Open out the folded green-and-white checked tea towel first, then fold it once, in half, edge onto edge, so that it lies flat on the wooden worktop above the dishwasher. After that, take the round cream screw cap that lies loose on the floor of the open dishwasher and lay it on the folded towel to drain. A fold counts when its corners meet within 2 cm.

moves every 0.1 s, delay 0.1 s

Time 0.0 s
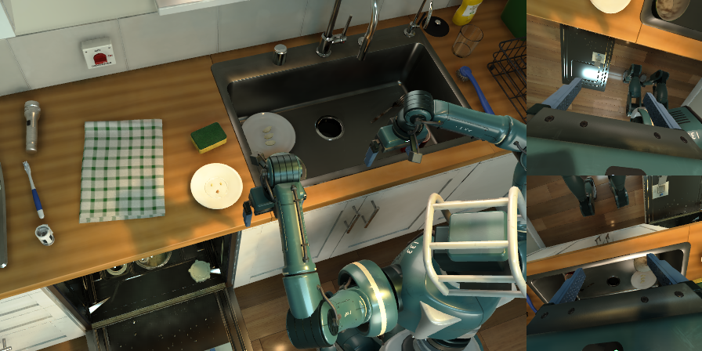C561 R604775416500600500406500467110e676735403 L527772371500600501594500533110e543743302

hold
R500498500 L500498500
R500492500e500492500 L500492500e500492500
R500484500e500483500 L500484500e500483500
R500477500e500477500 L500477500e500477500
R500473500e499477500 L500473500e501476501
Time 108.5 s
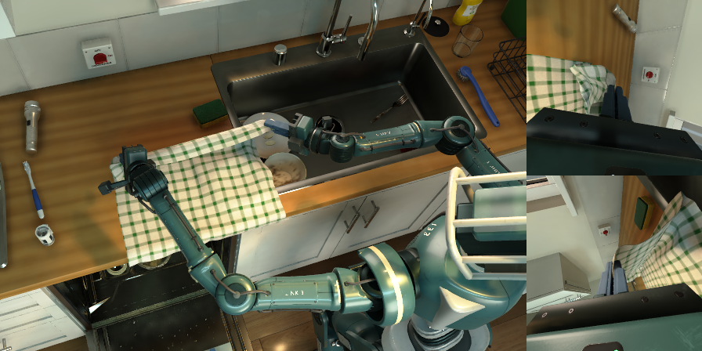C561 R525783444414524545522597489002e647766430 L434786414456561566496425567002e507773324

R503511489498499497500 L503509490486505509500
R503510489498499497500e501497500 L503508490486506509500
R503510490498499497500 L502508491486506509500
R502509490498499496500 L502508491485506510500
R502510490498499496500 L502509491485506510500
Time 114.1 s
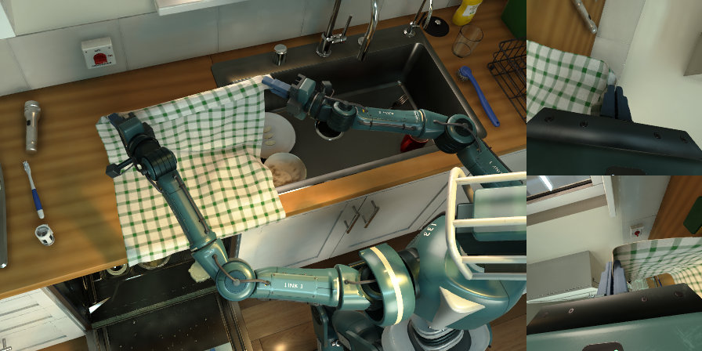C561 R521754458412504548504600498002e644759427 L430760427440530574481405523002e507771332

R496494514501501502500 L495496514503495503500
R496506514500501500500 L496508514
R496516512499501499500 L496517513e501501511
R497520512499501499500 L496520513500500499500e502501509
R498521509 L497520510499500499500
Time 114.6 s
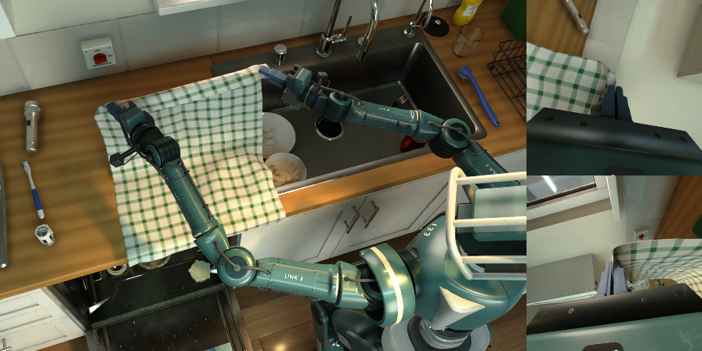C561 R518753465413502549502600499002e640759424 L427760435434524571484403517002e507771339

R499520508499501499500 L498520509499500499500
R499519506 L498519507499500499500
R499518504500500499500 L498519505499500499500
R500519502500500499500 L499518504499500499500
R500517502 L499517504499500499500
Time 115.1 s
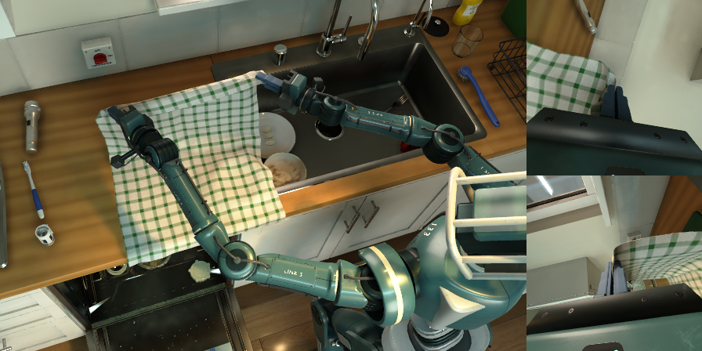C561 R518762468413504549503600498002e638765423 L426769439434526571482403519002e508772343

R500511502 L500511503499500499500
hold
hold
hold
L499500500
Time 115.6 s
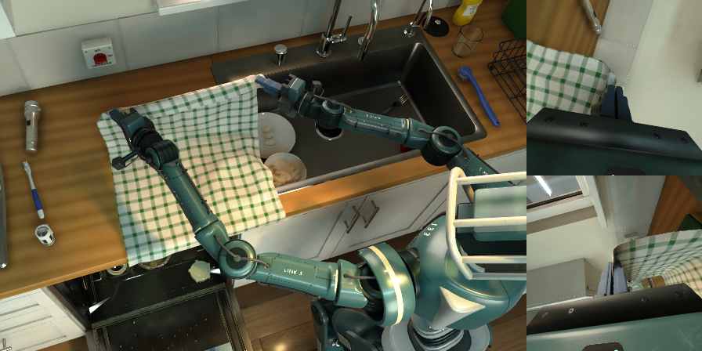C561 R518767469413505550504600498002e638768423 L426774440435528570481404520002e508774344

hold
hold
hold
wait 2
R501500498 L500500498
R503499490499499499500 L503499490499501499500
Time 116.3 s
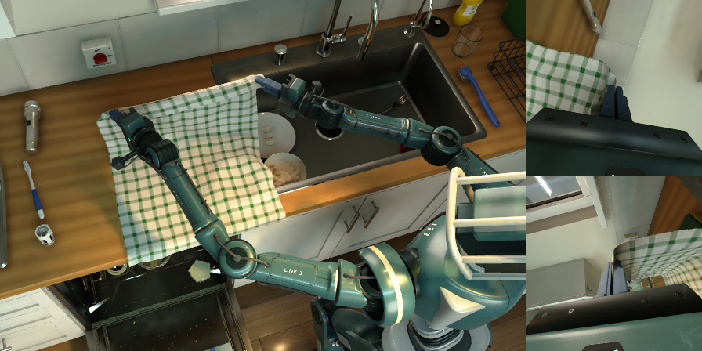C561 R518767469413505550504600498002e638768423 L426774440435528570481404520002e508774344

R506499482e513491510 L505498480498502498500
R507498478499499498500e513491510 L507496474497504498500
R506499477499499498500e511493508 L508495473497505497500
R506500478499499498500e509495507 L508495474496505497500
R507502479499500498500 L507497474496505497500
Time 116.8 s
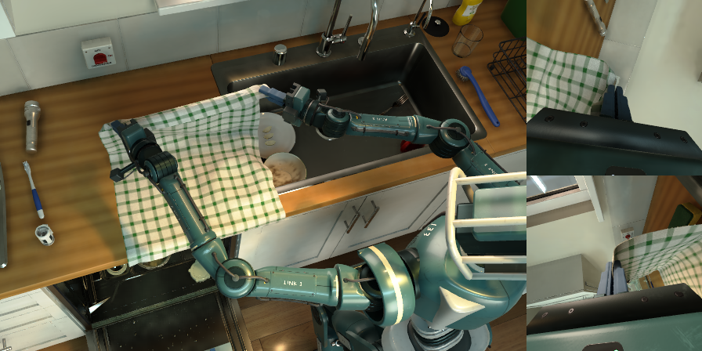C561 R521767459413508548507600496002e643765428 L429773430440533573478406525002e507773333

R507507478498500497500 L507502474495506496500
R506513477498500496500 L506508475493508495500
R506520476497499495500 L506514477492509495500
R507524476497499495500 L505518479491509495500
R507525476497499495500 L506521479490509495500
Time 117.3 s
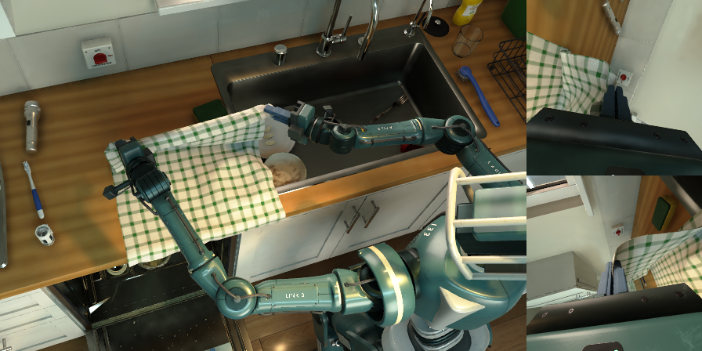C561 R524773447413516547514599492002e646765430 L433776417452545575476411538002e507773322

R507526475497499494500 L506522478488510496500
R507527475497499493500 L506523477486510499500
R507527475496498493500 L505523477483509501500
R507525475496498493500 L506523478481508502500
R507523477496498493500e498499499 L505522479481508503500
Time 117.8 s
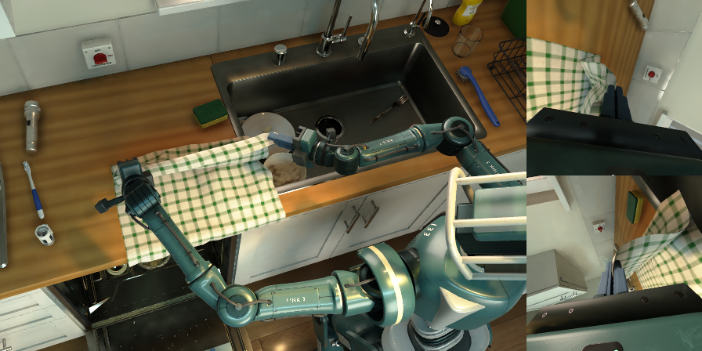C561 R528787434414528543525596488002e647768431 L437787406466565569481424562002e507773318

R506521480497499494500e499499499 L505519481482509506500
R504518483498499496500e497500498 L504516484483510508500
R503515485498499497500e496504498 L503514487483510510500
R503513486498500497500 L502512489483510511500
R503512487498500497500 L502510489483511512500
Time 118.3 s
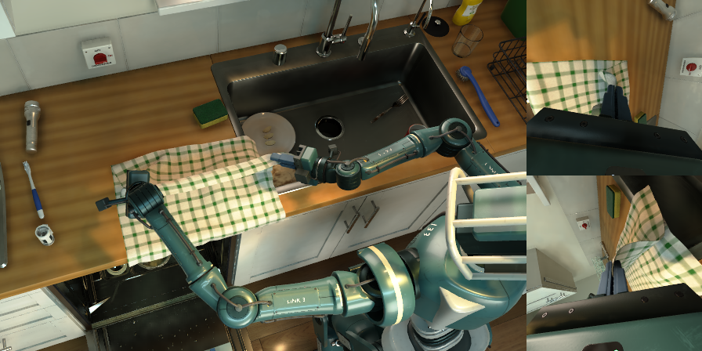C561 R531796426416536540532593485002e647769431 L439796398468579553499444583002e508773318

R503513488499499497500 L503511489483511512500
R503512488499499497500 L503511490484511511500
R503512488499500497500 L503511490484511511500
R502511488498500497500 L502509490484511511500
R502510489498499497500 L502509491483511511500
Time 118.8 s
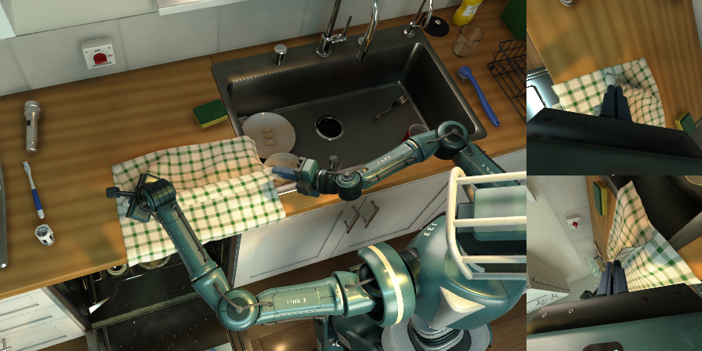C561 R532803419418541539537591483002e645771430 L441802392459585533528477593002e508773316

R501508491 L502508493483511510500
R501507493500500498500 L502506495483512509500
R500506494 L501505496483513508500
R500504495 L501505496483513507500
R500504495499500499500 L501504497483513507500
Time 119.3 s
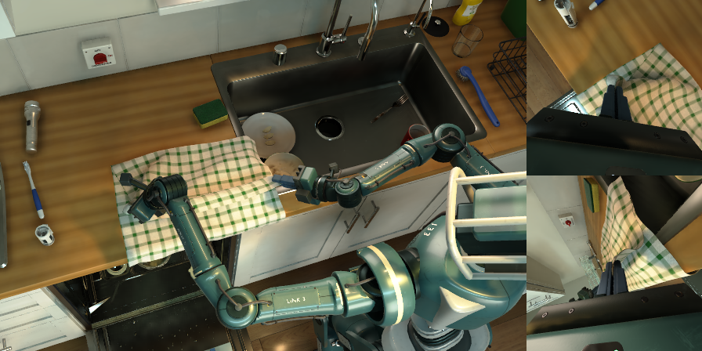C561 R533806415419544538540590482002e643772429 L442805389450585517549511587002e508773317

R500504495 L501504497483513507500
R500504495 L501504497483513507500
R500504496 L501504497483513507500
R500504496 L501504497483513507500
R500504496 L501504497483514508500
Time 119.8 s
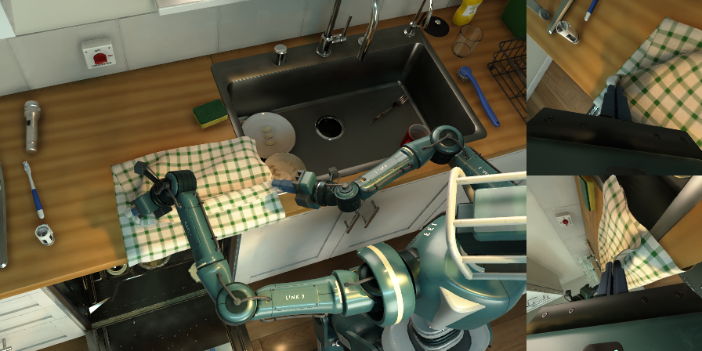C561 R533808412419545537541589481002e642773428 L442808387443582503563542565002e507774319

R500504495499500499500 L501504497483514508500
R500504495 L500504496482513507500
R500504495 L500504496483513507500
R500504496500500499500 L501504497483513507500
R500503495 L501504496483513508500
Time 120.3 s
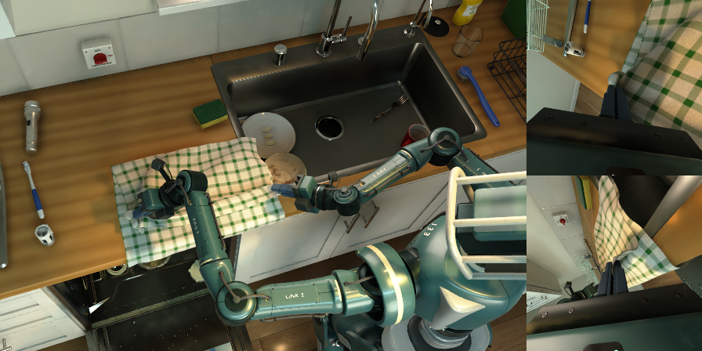C561 R533811410419546537542589480002e641774427 L443810386432574494569566531002e507775319

R500503496 L501504497484512507500
L500502498490508504500
R500501499
hold
L500500500
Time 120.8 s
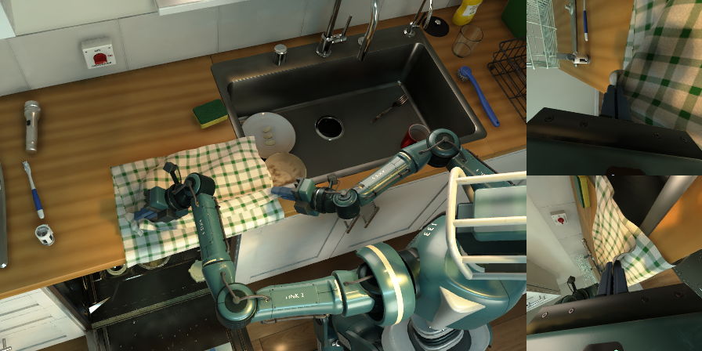C561 R533812408420547537542589481002e641775426 L443811385426567491566574509002e507775318

hold
hold
hold
hold
hold
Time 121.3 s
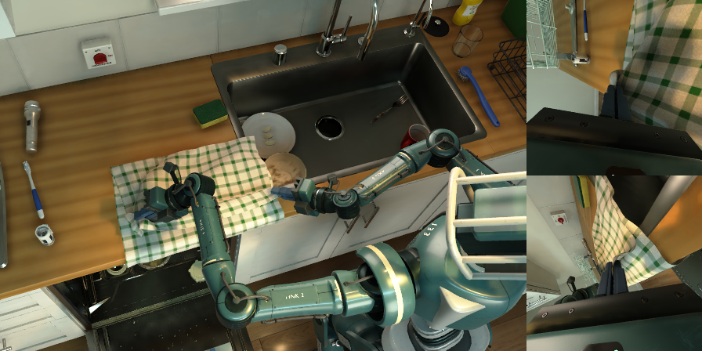C561 R533812408420547537542589481002e641775426 L443811385426567491566574509002e507775318

R501501499 L500501499
R501505494500500501500 L499506495499499501500
R501510487501500502500 L499512490499498502500
R501513484502500503500e495508495 L499515488
R501513484502500503500 L499514488500499502500
R501512484502500503500 L499514489500499502500
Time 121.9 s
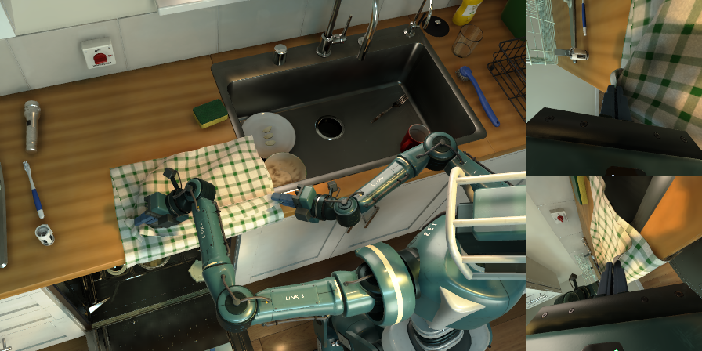C561 R533814405419545537541590481002e639778425 L443814382425566489565575510002e508775316

R501511485501500503500 L499513490500499501500
R501510487501500503500 L500512491
R502510488501500503500e497515495 L500510492
R502510490502500503500e500520496 L500510493
R502509490501500503500e501521496 L501510494
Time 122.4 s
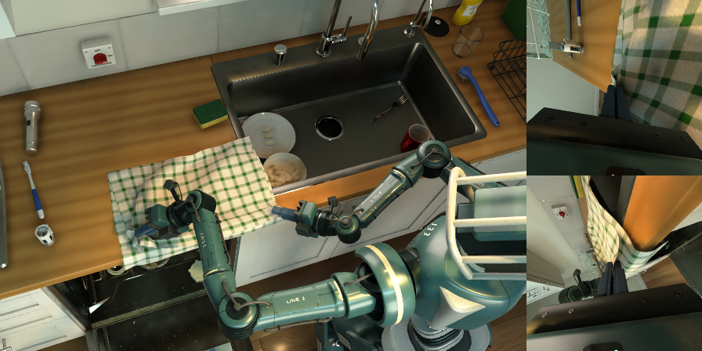C561 R534820398416539538535592484002e637784422 L443821377425565488564576511002e509775313

R503508491501500503500e501518496 L502509495
R504507492501500503500e502517497 L502509496500501499500
R504507494502500503500e503517497 L502509497500502497500
R505506496502500502500e504515498 L503508498500503496500
R503504497501500502500 L502505499500502497500
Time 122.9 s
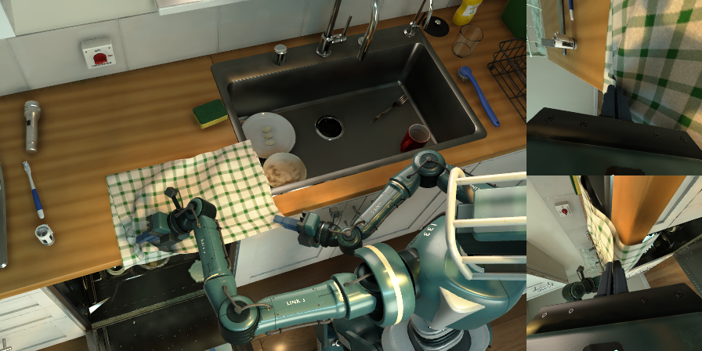C561 R536825393414533539529595486002e638793420 L444826374426566489565575510002e509775311

hold
R500501500500500500500
hold
hold
hold
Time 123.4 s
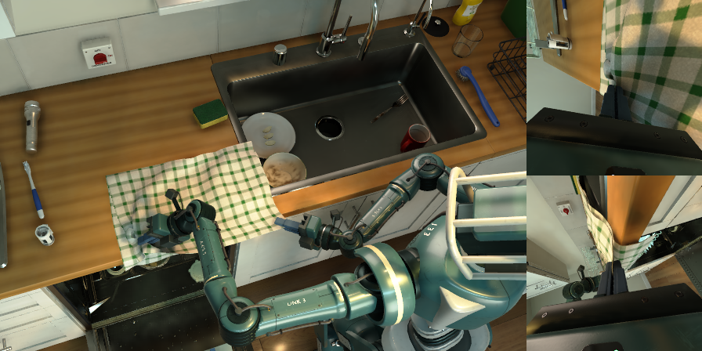C561 R536826392413531540528595487002e639796420 L445827374427568490567573509002e509774310

hold
hold
hold
hold
hold
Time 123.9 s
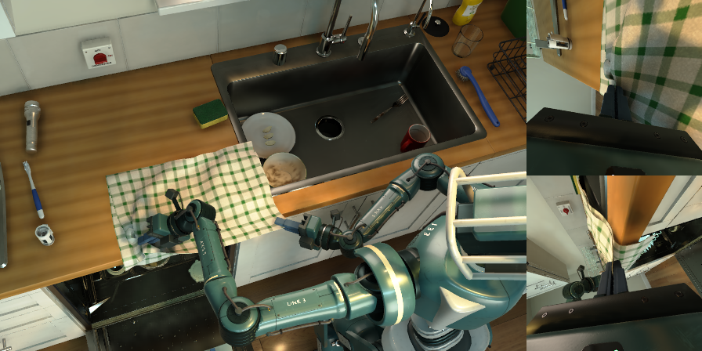C561 R536826392413531539528595487002e639796420 L445827374427568490567573509002e509774310

hold
R499500500 L497500497
R497500499e500507497 L495499494
R496500498e501511496 L493499492
R497500499e501511496 L494499493501500500500
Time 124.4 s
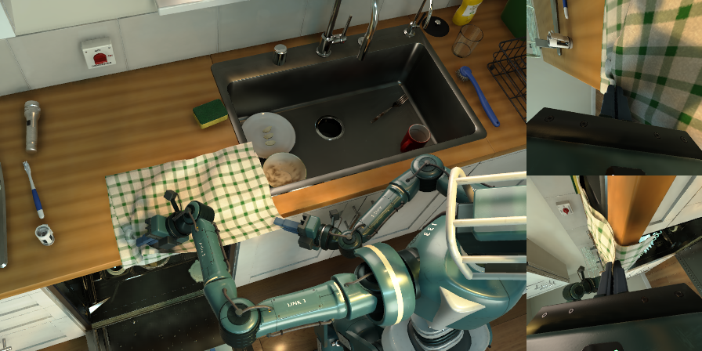C561 R536826392414531539528595487002e639797419 L444827372427568490567573509002e509774309

L495500494504499498500
R500500500 L496500496508497496500
L497500497512495494500
R501500501 L498501498514494492500
R502500502 L498501498516494492500
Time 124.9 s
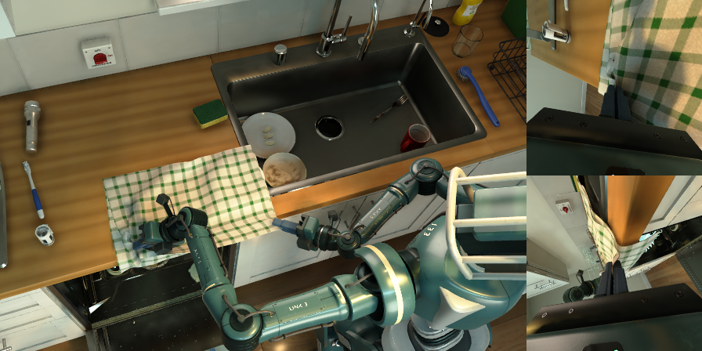C561 R535826391413531539528595487002e639800418 L442827370432573496571567522002e510773306

R503500502 L498502499516494492500
L498502499516494492500
R503501501 L498502499516494492500
L498502499515494491500
R503501501 L498502500514494490500
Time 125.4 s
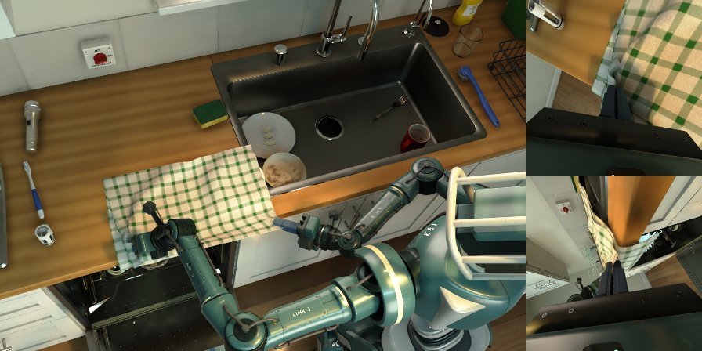C561 R535826392413531539528595487002e639800418 L442828370443581512575547546002e512771301

R503500502 L498503501514493489500
L498504501513493489500
L498504501513493489500
R503501501 L498505501512493489500
L499505501507496492500
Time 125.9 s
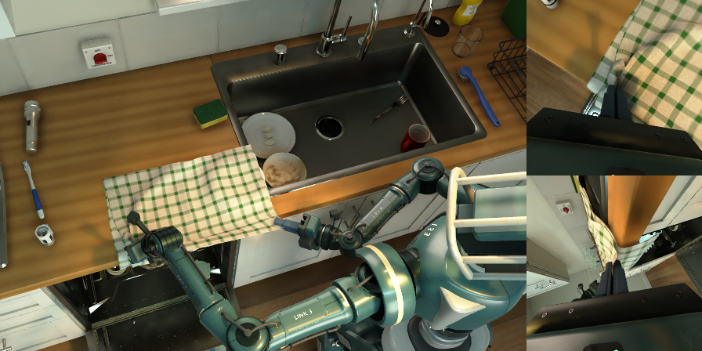C561 R536826392413531539528595487002e640800419 L442828370456586526575519563002e513771299

hold
L499504500500500499500
hold
hold
hold
